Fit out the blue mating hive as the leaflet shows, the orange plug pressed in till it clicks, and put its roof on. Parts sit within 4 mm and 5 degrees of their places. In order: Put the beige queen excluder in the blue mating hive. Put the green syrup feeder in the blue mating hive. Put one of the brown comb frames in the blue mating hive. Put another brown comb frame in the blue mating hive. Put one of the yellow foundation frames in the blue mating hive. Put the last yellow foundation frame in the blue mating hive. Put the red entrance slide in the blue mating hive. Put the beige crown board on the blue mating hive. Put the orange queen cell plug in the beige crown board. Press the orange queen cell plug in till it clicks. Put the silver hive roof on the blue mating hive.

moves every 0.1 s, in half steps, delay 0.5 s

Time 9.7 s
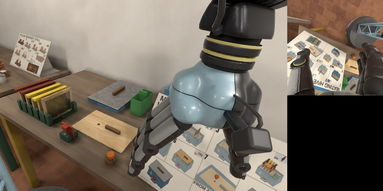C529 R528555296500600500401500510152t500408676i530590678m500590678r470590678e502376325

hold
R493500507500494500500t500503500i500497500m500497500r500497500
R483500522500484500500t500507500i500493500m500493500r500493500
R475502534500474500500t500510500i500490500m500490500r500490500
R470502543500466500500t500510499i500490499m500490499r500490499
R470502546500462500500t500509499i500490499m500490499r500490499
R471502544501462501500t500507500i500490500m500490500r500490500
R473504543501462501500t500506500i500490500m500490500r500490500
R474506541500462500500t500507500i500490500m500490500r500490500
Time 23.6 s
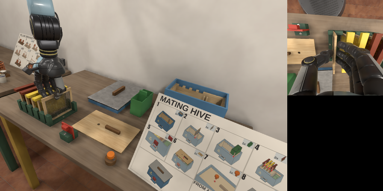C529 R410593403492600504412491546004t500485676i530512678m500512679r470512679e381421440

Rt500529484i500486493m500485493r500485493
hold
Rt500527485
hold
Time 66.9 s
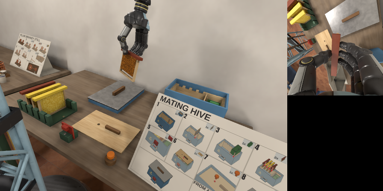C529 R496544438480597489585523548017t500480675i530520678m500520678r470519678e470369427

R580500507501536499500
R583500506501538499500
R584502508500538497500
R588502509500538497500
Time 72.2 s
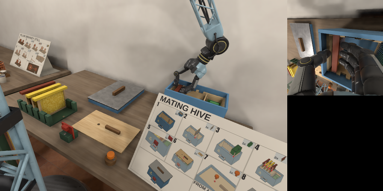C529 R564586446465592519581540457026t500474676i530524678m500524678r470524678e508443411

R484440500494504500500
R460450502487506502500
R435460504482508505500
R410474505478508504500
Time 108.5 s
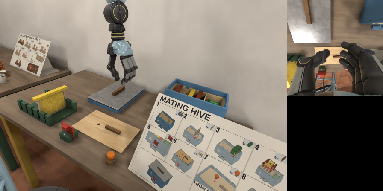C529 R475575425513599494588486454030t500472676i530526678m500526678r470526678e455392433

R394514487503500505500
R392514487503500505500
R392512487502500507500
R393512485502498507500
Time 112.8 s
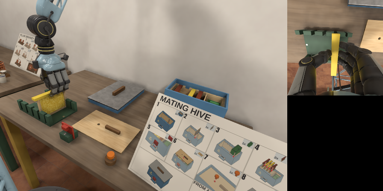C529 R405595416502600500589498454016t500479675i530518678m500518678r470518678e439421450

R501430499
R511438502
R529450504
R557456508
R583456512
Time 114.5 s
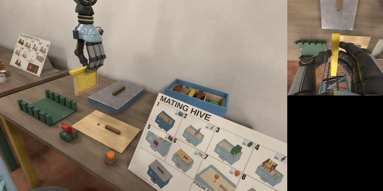C529 R452560423502600500589498454016t500479675i530518678m500518678r470518678e456375423

R606480516
R604482515
R604482515e535506472
R604482515e537510474
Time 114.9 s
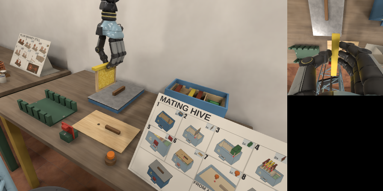C529 R474555427502600499588498453016t500479675i530518678m500518678r470518678e461371417

R606484513e534514480
R604486515e532520485
R606486516501502499500e533524487
R606486516e533528487
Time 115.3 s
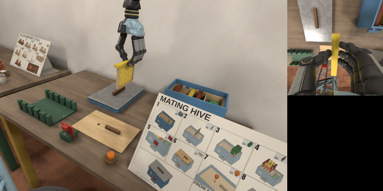C529 R497551430502600499588498453016t500479675i530518678m500518678r470518678e467372412

R607490515e535534488
R606494514e536540489
R606494516
R606498516
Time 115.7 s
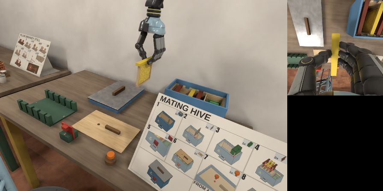C529 R519548433502600499588498453016t500479675i530518678m500518678r470518678e474376408

R607504515
R603510514
R586516512
R564518509
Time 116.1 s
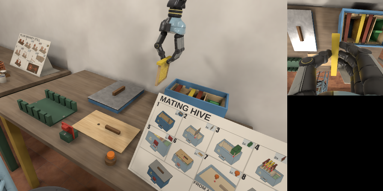C529 R545545437502600499588498453016t500479675i530518678m500518678r470518678e482384406

R533510505501500499500
R509502502
hold
hold
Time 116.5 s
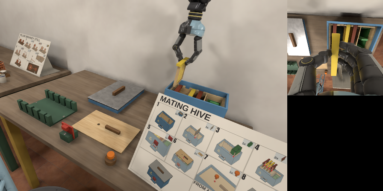C529 R564547440502600499588498452016t500479675i530518678m500518678r470518678e490398404

R500500500
hold
hold
hold
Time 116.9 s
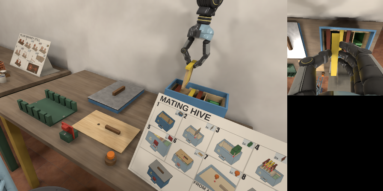C529 R571549441502600500588498453016t500479675i530518678m500518678r470518678e492402404

R503522500505500507500
R504548501508502512500
R505574497506502511500
R503586500503500505500
R499590501
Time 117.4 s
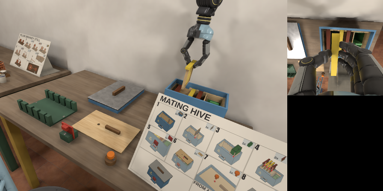C529 R571549441502600500588498452016t500479675i530518678m500518678r470518678e492402404

R499586501
R500572500
R499556499
R500544500t500526488i500484494m500486494
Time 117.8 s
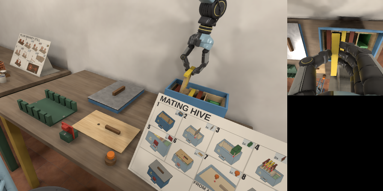C529 R572563441495600503587506452016t500479675i530518678m500518678r470518678e498416401

R499540499
R500528500
R500520500
R500512500
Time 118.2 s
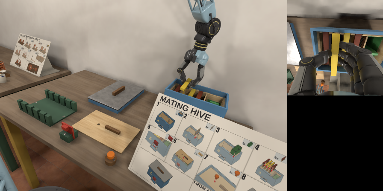C529 R572578442495600503588506452016t500479675i530518678m500518678r470518678e500429402

R499512499
hold
hold
R500502500501500501500t500521491i500487495m500489496r500488496
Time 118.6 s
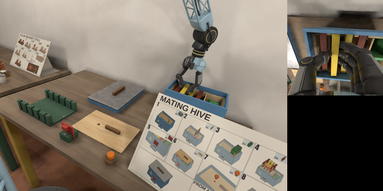C529 R572585442495600504588506452016t500479675i530518678m500518678r470518678e501436402

R500500500t500508497i500495498m500496498r500495498
Rt500499500i500501500m500501500r500501500
R500498500
Ri500501500m500501500r500501500
Rt500500499i500501500m500501500r500501500
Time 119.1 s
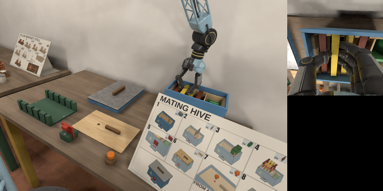C529 R571586442496600504588506452016t500479675i530518678m500518677r470518678e501437402

Rt500498500i500503500m500503500r500503500
Rt500497500i500505500m500505500r500505500
Rt500497500i500505500m500505500r500506500
Rt500496499i500505500m500505500
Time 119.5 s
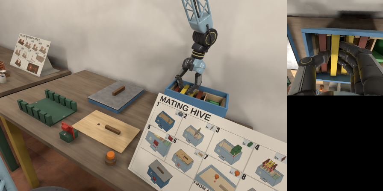C529 R572586442495600504587506452020t500476676i530519678m500519678r470519678e501437401

Rt500496500i500505501r500505501
Rm500504501r500505501
hold
hold
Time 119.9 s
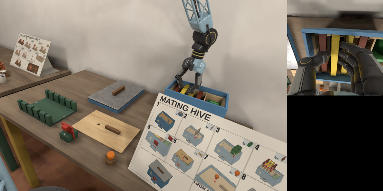C529 R571586442495600504588506452023t500475675i530521677m500522677r470521677e501436401

R501470499i500504501
R501440499t500496502m500504502r500505502
R501424501t500499501m500501501r500502501
R497434500t500501501i500499500m500499500r500499500
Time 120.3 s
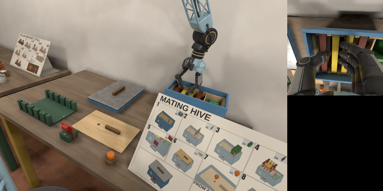C529 R571586442495600504588506452026t500474674i530523677m500523677r470522677e501436401

R500460500t500502500i500499500
hold
hold
hold
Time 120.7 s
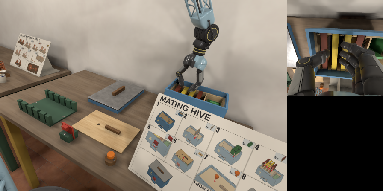C529 R572576441495600505587506452032t500471676i530526678m500526678r470527679e500427401

Rt500510500i500510500m500511500r500510500
Rt500520495i500516502m500515502r500516502
Rt500521495i500517503m500515502r500517503
Rt500519494i500517502m500515501r500517502
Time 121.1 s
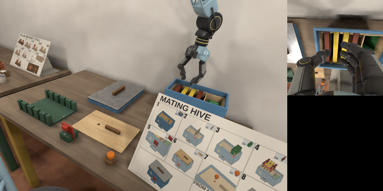C529 R572571441495600504587506452029t500473676i530525678m500525678r470525678e500423401

Ri500517501m500513500r500517501
Ri500517500m500512499r500517500
Ri500517499m500512498r500517499
Ri500517498r500517498
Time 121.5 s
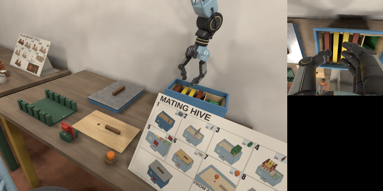C529 R572571441495600504588506452027t500488673i530539680m500538680r470539680e500423401

Ri500517497r500517497
Ri500517496r500517496
Ri500517495r500517495
Ri500517495r500517495
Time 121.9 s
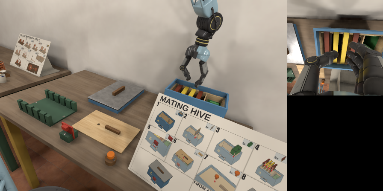C529 R572571441495600504588506452030t500499670i530557681m500552679r470557681e500423401

R493498499i500517494r500517494
R467490495501500499500i500516493r500516493
R437482490501500496500i500513494r500513494
R411484485504502493500i500510496r500510496
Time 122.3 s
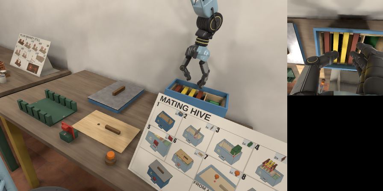C529 R572571441495600504588506452036t500499669i530578678m500558678r470578678e500423401

R397490484505502491500i500506497r500507497
R391498481507502493500i500506498r500506498
R390504480507500493500i500505498r500506497
R387510480505500491500i500505498r500506497
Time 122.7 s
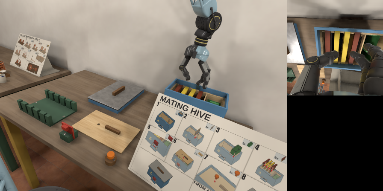C529 R567570441496600505588506452036t500500669i530599670m500559678r470599670e498415402

R387514480506502490500i500505497r500506497
R387518480506502490500i500505497r500505497
R388520478508502488500i500505497r500505497
R390522480508502488500i500504498r500505497
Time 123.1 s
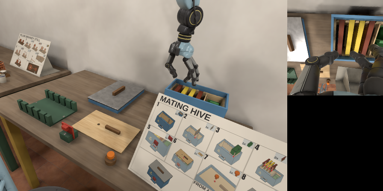C529 R543569436503599510587502451036t500499669i530610666m500559678r470610666e493398401

R388524481508502488500i500504498r500504497e508512497
R388526481508502488500i500504498r500505497e507526507
R388528481508502488500i500504497r500505496e508538515
R391530481509502487500i500505496r500504497e508552521
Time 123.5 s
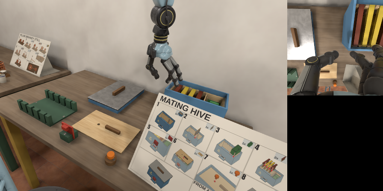C529 R522572432511598514587497450036t500499669i530615663m500559678r470616663e491393400

R391532481509502487500i500505496r500502498e506562529
R390532480508502488500i500504497r500504496e498576538
R391532481508502488500r500502498e491588546
R391536481508502488500r500502498e485600553
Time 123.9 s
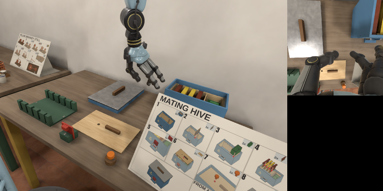C529 R498577428521596519586492449036t500499669i530621660m500559678r470624658e492397401

R393538482508502488500
R394538481508502488500
R394540481508502488500
R394542481506502490500
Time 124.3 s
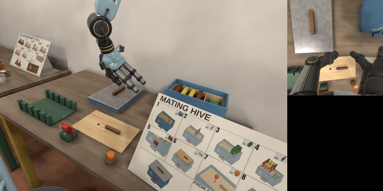C529 R472584424531592525584487447036t500499669i530627655m500559678r470625657e492413409

R397544481505502488500
R411542486505500491500
R433536488502500494500
R463522494503500497500
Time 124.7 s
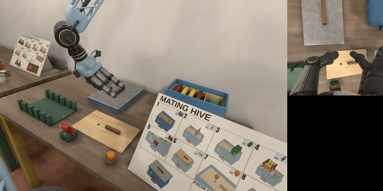C529 R453591420537588529582483445036t500499669i530626655m500559678r470625657e485437421

R487508497
hold
hold
B499500500
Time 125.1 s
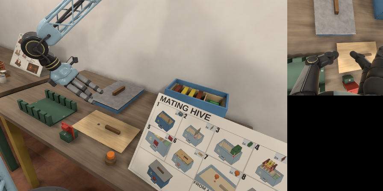C529 R431601416544584532580479444036t500499669i530626655m500559678r470625656e473460430

B493500500
B481500500
B466500500
B454500500
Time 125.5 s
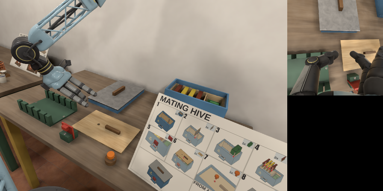C529 R429602416544584533580480444036t500499669i530626655m500559678r470625656e472462431

B446500500
B442500501
B441500501
B444500500
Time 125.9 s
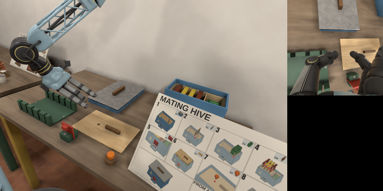C529 R429602411544584532580479444036t500499669i530626655m500559678r470625656e471462423

B452500500
B464500500
B479500500
hold
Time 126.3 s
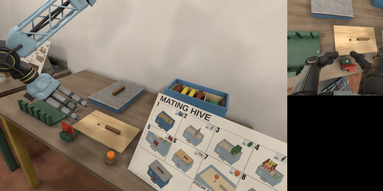C529 R426602384544584533580480444036t500499669i530626655m500559678r470625656e468462400

hold
hold
hold
Rt500506496m500504500
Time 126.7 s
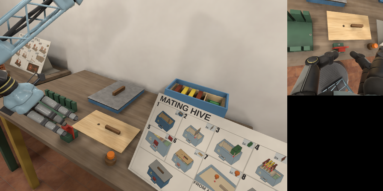C529 R424601368544583533580480444036t500499669i530626655m500559678r470625656e467462384

hold
hold
hold
hold
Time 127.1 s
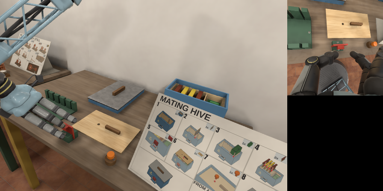C529 R424602369544584533580480444036t500499669i530626655m500559678r470625656e467462384

hold
hold
hold
hold
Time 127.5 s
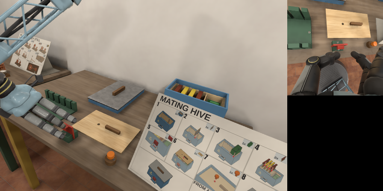C529 R424602369544584533580480444034t500505666i530626655m500562678r470625656e467462384

R502518504
R505536507
R506538511500502497500
R508530512
R506524514
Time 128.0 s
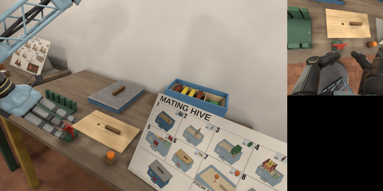C529 R424602369544584533580480444034t500505665i530626655m500562678r470625656e467462384

R508520512
R508516509
R508512509
R504506504
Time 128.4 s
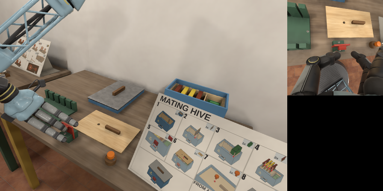C529 R426609371546583532579479443034t500505665i530626655m500562678r470625656e465467384

hold
hold
hold
R501500501
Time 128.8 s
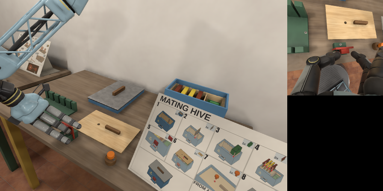C529 R427612373546583532579478443034t500505665i530626655m500562678r470625656e465468383

R501502501
R501502501
hold
hold
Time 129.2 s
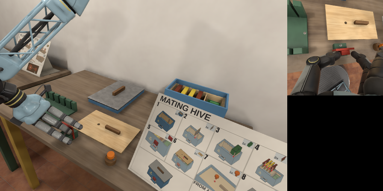C529 R427613373545583532579479443034t500505665i530626655m500562678r470625656e465468383

hold
Rm500484500
hold
hold
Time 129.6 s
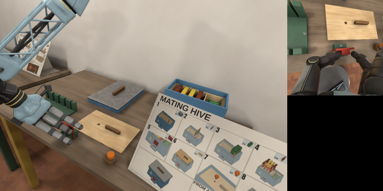C529 R428613373545583532579479443034t500505665i530626655m500562678r470625656e465468383

Rm500492500
Rt500499502m500488500
Rt500498503m500485499
Rt500497504m500484499
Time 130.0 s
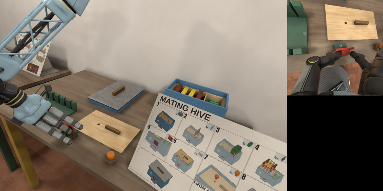C529 R428613373545583532579479443023t500505666i530626655m500551678r470625656e465468383

Rm500483498
Rt500498503m500484498
hold
hold
R502486504
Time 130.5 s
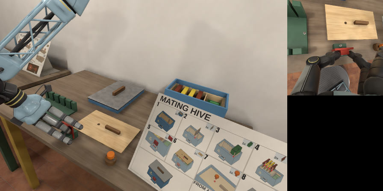C529 R428613373546583532579478443022t500503668i530626655m500548679r470625656e465468383

R502468504
R502450504
R505440510
R518446519m500506500
R535460523t500502499m500512501
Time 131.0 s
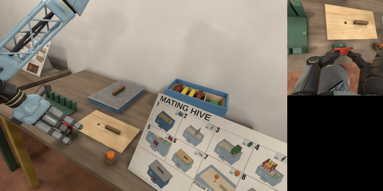C529 R428612373545583532580478443023t500501670i530626655m500546679r470625656e465467383

R559470536
R579474546
R592480550m500501500
R596486548
